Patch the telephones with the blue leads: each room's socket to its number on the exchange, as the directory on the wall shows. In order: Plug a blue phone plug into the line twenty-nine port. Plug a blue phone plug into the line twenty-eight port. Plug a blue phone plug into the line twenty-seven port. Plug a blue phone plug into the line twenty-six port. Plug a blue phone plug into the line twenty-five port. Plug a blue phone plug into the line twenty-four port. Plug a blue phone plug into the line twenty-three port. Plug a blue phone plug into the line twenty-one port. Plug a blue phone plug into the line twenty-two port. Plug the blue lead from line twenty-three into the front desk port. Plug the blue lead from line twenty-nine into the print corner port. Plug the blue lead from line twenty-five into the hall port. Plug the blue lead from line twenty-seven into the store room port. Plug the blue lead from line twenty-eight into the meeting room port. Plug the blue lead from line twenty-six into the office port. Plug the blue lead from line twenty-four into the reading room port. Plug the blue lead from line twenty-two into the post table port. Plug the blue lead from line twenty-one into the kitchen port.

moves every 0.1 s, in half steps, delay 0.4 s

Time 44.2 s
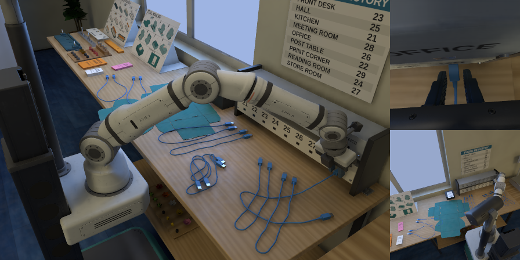C533 R613669450535591523555500417025e504591450

R457472488500476500500
R457486491500466500500
R461494492502462499500
R465498494503462500500
R468500495501462502500
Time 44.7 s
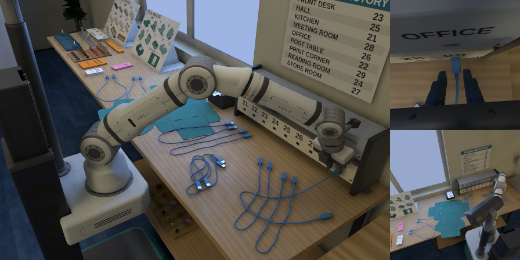C533 R609665449535591523557500418025e500587449

R471500495500462500500
R469500496500462500500
R469500496500462500500
R468500495500462500500
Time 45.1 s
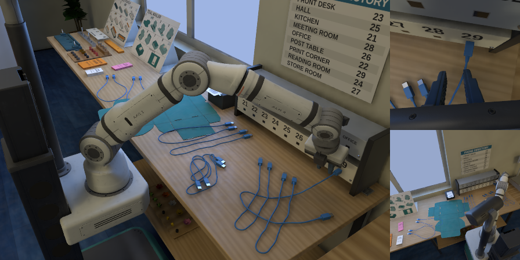C533 R600663447528591532576500435025e497584446

R468500495501462502500
R463502496501462502500
R461516502500466500500
R457536511500474500500
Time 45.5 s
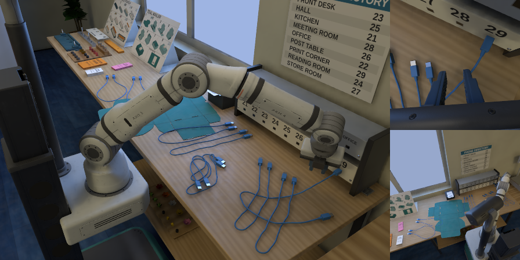C533 R594663446518591538591500459025e497584444

R466548519500484500500
R483550521500492500500
R496536518
R501518507
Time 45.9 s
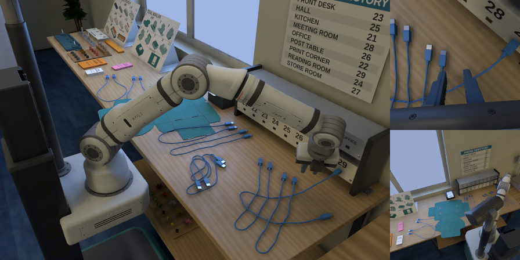C533 R586665446506591542599500485025e497584443

hold
hold
R500500500
R501502507497504500500
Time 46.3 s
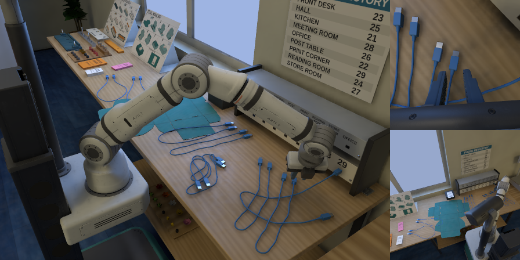C533 R582674450503591542600500493025e497585444

R504508518491512502500
R505512526487518503500
R505512529484524502500
R503514530482526504500
